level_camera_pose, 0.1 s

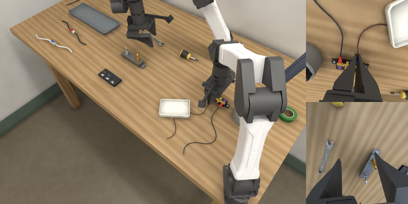R -34 655 823, 9 100 2, -17 4 -99, 75. L 183 736 528, 7 100 7, -74 0 68, 4. Camera 773, -4 81 59, 100 5 0
R492664456509600502483504401075 L546684382507600507426500568004

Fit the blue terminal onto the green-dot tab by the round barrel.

L546686382508599508426500568000
